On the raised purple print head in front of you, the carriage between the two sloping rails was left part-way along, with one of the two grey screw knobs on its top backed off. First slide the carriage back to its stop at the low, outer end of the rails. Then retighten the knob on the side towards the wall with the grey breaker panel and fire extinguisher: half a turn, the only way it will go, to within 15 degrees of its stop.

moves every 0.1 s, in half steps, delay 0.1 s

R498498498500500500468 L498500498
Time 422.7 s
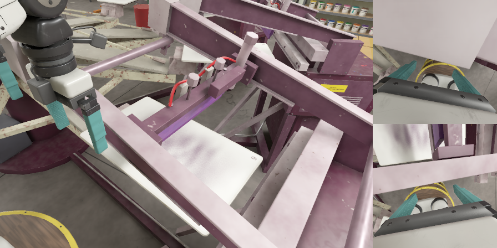C540 R445581334500600500583500444110e410538257 L380581378500600500583500444110e321538317

R502486496504502500500
R507466493508502501500
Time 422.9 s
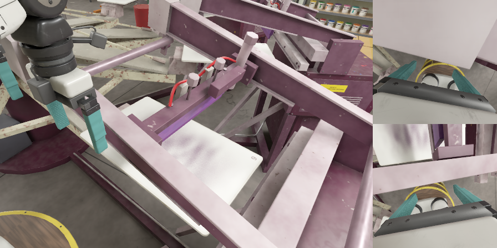C540 R445581334500600500583500444110e410538257 L380582378500600500583500444110e321538318

R517442490510504503500
R527426491510504503500
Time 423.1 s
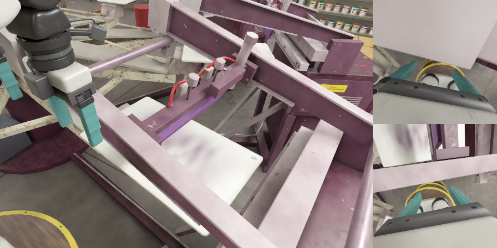C540 R446576334499600504582503443078e410538257 L380582378500600500583500444110e321538318

R542422494510504501500 L500498498
R554428498512504501500
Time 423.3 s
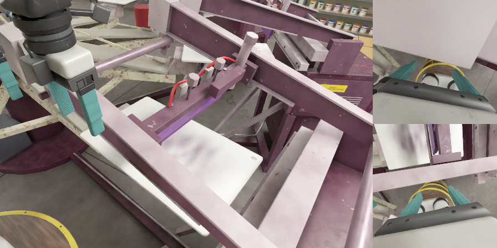C540 R450567333498600508581506442078e411538258 L380582378500600500583500444110e321538318

R569452507512504503500
R580482520510504503500
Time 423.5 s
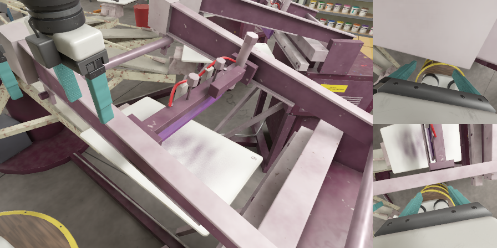C540 R456560333498599513580509441078e413538262 L380581378500600500583500444110e321538318

R579512530510506501500
R572534537512506501500
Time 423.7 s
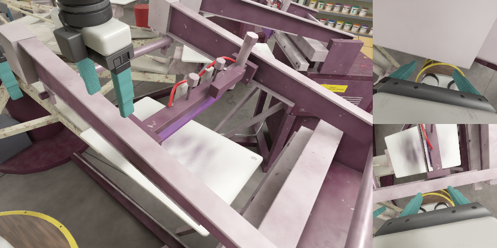C540 R466560336497599517579513440078e418538267 L380581378500600500583500444110e321538318

R562550540512504501500
R553560545512504501500
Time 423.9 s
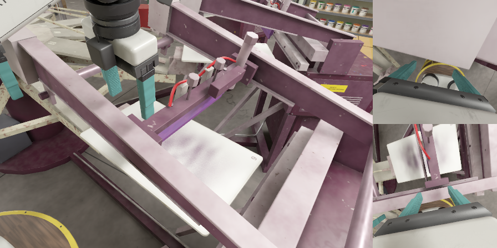C540 R473564341497598521578516439078e421538270 L380581378500600500583500444110e321538318

R539560542512504501500
R526550536512506501500
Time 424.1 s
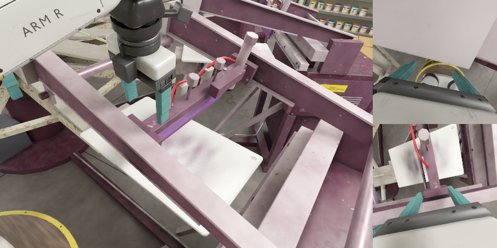C540 R479571346496597525577519439078e423539271 L380581378500600500583500444110e321538318

R514534523508504501500
R507520513
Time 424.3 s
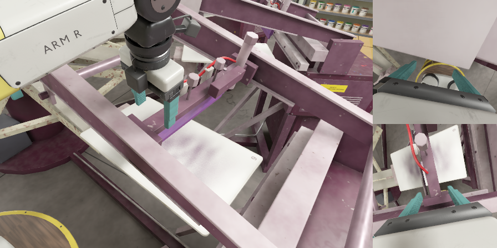C540 R481576349496596529575522438078e423539272 L380581378500600500583500444110e321538318

R503510506
hold
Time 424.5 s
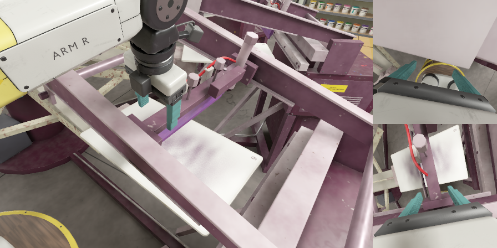C540 R482578351496595530575523438078e424539272 L380581378500600500583500444110e321538317

hold
hold
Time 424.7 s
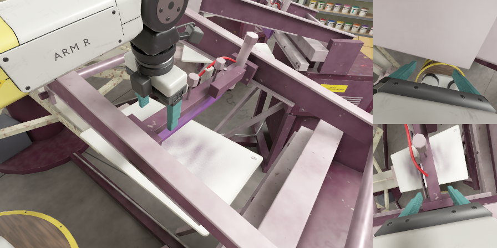C540 R482578351496595530575522438078e424539272 L380581378500600500583500444110e321538317

R498498498
hold
R496496496
hold
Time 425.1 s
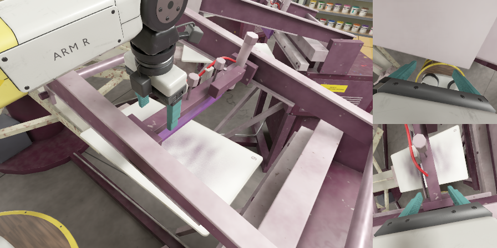C540 R482578351496595530575522438078e424539272 L380581378500600500583500444110e321538318

hold
hold
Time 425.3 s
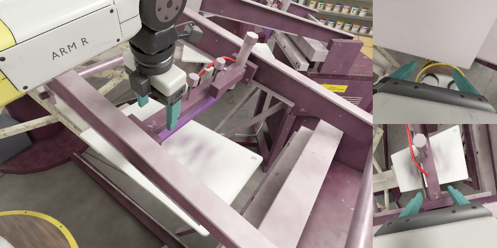C540 R482578350496595530575522438078e424539272 L380581378500600500583500444110e321538318

R496518504
R495536513500500500486
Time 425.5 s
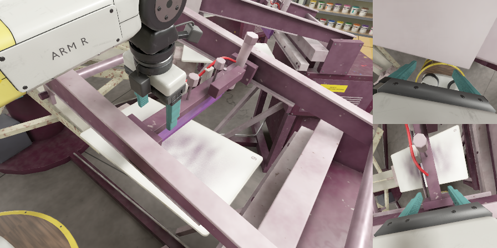C540 R482578351496595530575522438078e424539272 L380581378500600500583500444110e321538318

R495540513
R495538511502500498474
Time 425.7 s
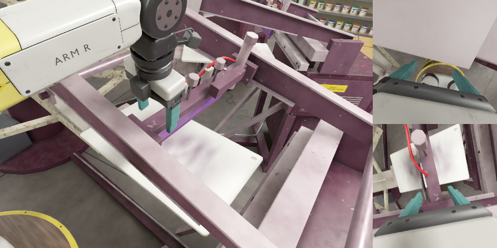C540 R482582352496595530575522438078e423539272 L380581378500600500583500444110e321538318

R495528509
R496514504500500500500
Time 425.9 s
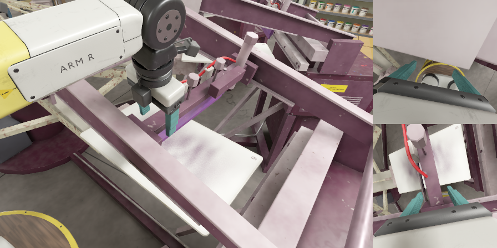C540 R481587354496595530576522438063e423539272 L380581378500600500583500444110e321538318

R498506500
hold
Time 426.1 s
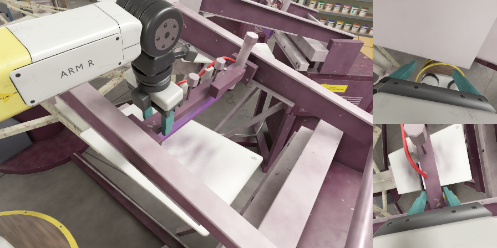C540 R481589354496595530576522438052e423539272 L380581378500600500583500444110e321538318

hold
R498498498500500500460
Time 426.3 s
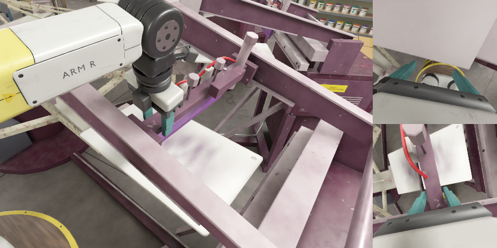C540 R481589354496595530576522438052e423539272 L380581378500600500583500444110e321538318

R498500498500500500460
R498500498500500500460
hold
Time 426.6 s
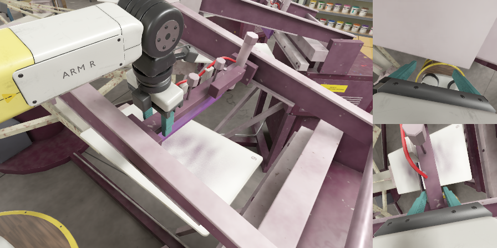C540 R481589354496595530576522438052e423539272 L380581378500600500583500444110e321538317

R498498498500500500460
hold
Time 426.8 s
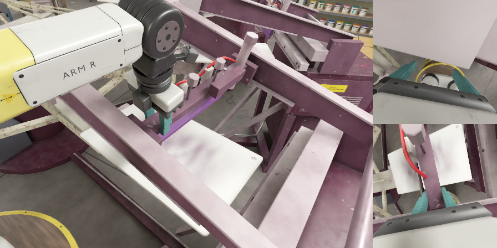C540 R481589354496595530576522438040e423539272 L380581378500600500583500444110e321538317

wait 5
R511502489
R526506475
R548512459
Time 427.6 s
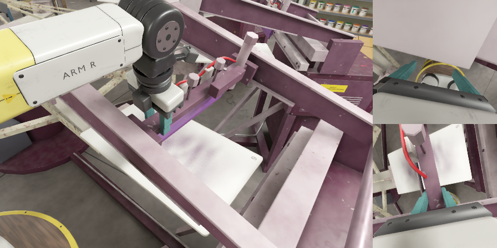C540 R482589354496595530576522438040e423539272 L380581378500600500583500444110e321538317

R563516445
R570518441
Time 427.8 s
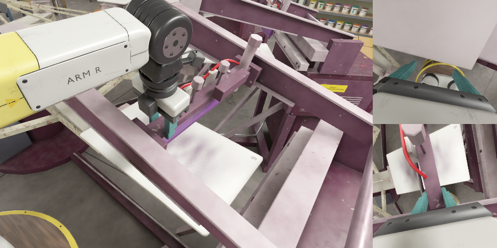C540 R485590351496595530576523438040e424539272 L380581378500600500583500444110e321538318

R569518443
R559516450
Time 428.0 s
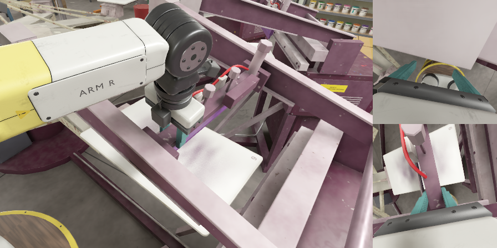C540 R492593345496595530576523439040e426539272 L380581378500600500583500444110e321538318

R546512459
R533508470
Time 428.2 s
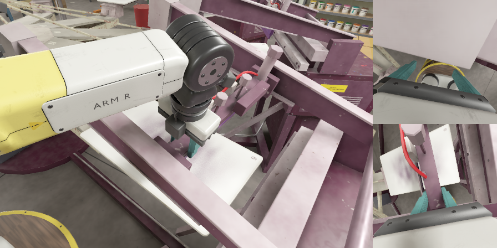C540 R499594340496595530576523439040e428540273 L380581378500600500583500444110e321538318

R526506477
R518504482
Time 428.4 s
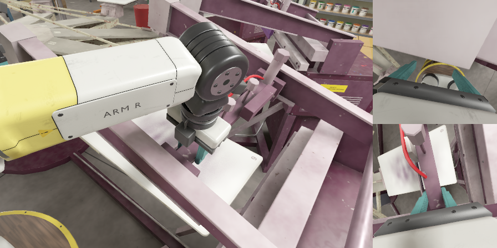C540 R502595337496595530576523439040e429540273 L380581378500600500583500444110e321538317

R515502486
R509500489
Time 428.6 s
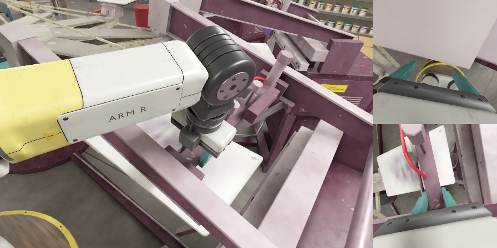C540 R504596336496595530576523439040e430540274 L380581378500600500583500444110e321538317

hold
hold
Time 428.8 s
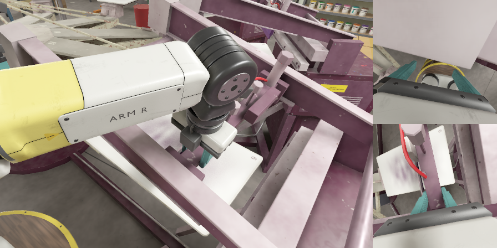C540 R504596336496595530576523439040e430540274 L380581378500600500583500444110e321538318

R505498493500500498522
R500498498500500498534
hold
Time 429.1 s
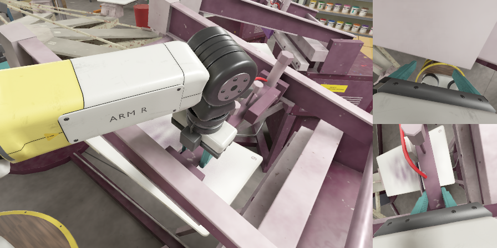C540 R504596336496595530576523438040e430540274 L380581378500600500583500444110e321538318

hold
hold
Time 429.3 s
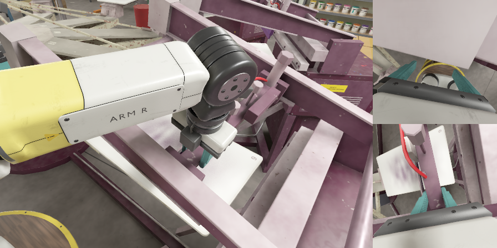C540 R504596336496595530576523438041e430540273 L380581377500600500583500444110e321538318

R498498498
hold
